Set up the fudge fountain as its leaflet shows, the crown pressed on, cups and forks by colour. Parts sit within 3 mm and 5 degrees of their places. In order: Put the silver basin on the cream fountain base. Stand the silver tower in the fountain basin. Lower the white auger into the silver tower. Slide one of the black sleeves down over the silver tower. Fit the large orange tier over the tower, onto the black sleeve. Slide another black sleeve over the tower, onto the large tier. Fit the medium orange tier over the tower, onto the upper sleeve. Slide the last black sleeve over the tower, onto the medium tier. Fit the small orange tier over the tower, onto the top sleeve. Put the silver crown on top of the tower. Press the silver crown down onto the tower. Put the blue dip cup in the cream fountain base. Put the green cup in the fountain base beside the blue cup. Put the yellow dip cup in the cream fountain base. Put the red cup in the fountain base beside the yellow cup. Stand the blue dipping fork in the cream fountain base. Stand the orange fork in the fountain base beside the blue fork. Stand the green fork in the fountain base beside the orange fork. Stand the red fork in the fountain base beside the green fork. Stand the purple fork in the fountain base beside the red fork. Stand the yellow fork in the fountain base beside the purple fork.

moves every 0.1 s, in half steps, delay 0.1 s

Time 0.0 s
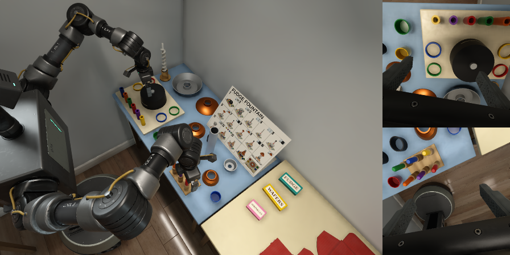C556 R507709328500600500539500408110e469630279 L451719454500600500461500592110e393637473

hold
R504498502502500499500 L500492500
R512494506506500498500 L500482500e494482492
R526490513514502495500 L500462500e489464481
R541484520520504494500 L499440498e487454475
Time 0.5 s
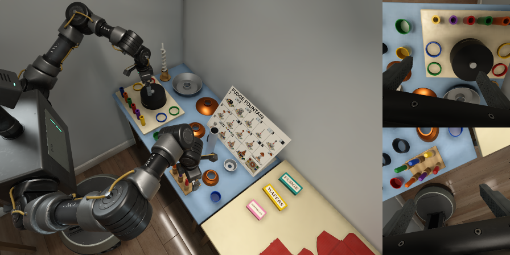C556 R509708330501600504539503408110e469630278 L451716455500600500460500592110e392634471

R544476521523504491500 L501428497e486454473
R535466515523504491500 L499432498e488456472
R522466511519504492500 L500448500e489462474
R515472507513504494500 L498464501e491470477
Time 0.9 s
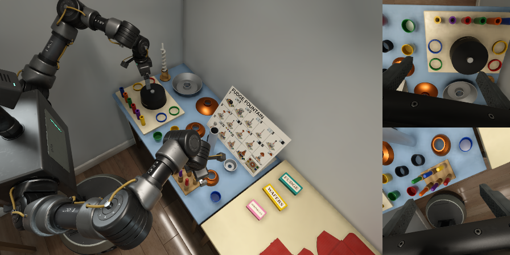C556 R516702333507598519537515408110e469631273 L451703454500600500461500592110e389625466

R508486504507502495500 L498482501e495482486
hold
hold
L500500500
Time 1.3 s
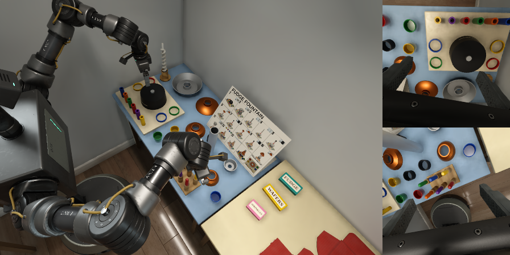C556 R517701333509597522536517408110e469631271 L451700454500600500461500592110e389623464

hold
hold
hold
B500500498
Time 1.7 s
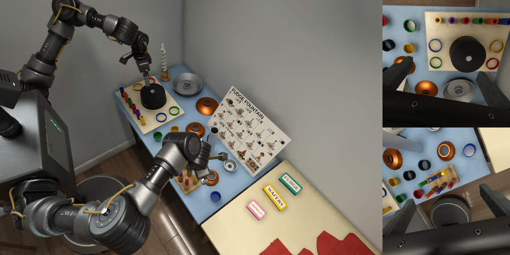C556 R517701333509597522536517408110e469631271 L451700454500600500461500592110e389623464

B500500493
B500500486
B500500479
R501500494 L502498496 B500500473
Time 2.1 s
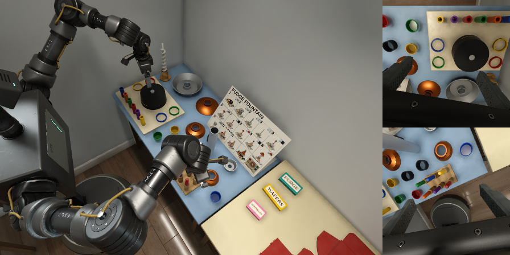C556 R517701327510597521533517407110e466631267 L455700451500600500464500593110e393623462

B500500466
B500500460
B500500454
B500500449
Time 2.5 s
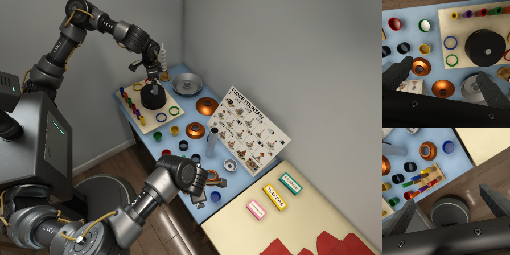C556 R514701307512597520522517404110e457631253 L467700437500600500475500597110e407623456

B500500444
R499500498 L501500497 B500500438
L501500497 B500500434
B500500429
